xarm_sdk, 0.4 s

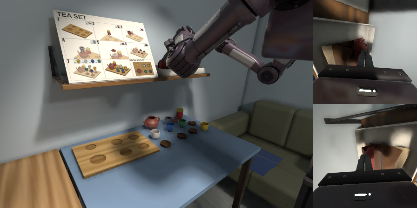R 686 -191 438, 77 0 -64, -64 0 -77, 2. L 686 6 438, 76 0 -65, 65 0 76, 2. Base. Camera -100 686 502, 74 -60 -31, -62 -79 5
right.set_servo_cartesian([686.0, -191.1, 437.7, -129.7, -0.1, -90.0])
right.set_gripper_position(18)
left.set_servo_cartesian([686.2, 6.2, 437.8, 130.4, 0.1, 90.0])
left.set_gripper_position(18)
base.move(0.0, 0.0, 0.0)

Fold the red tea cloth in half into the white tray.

right.set_servo_cartesian([665.9, -190.9, 420.5, -129.7, -0.1, -90.0])
right.set_gripper_position(0)
left.set_servo_cartesian([665.9, 5.0, 420.3, 130.4, 0.1, 90.0])
left.set_gripper_position(0)
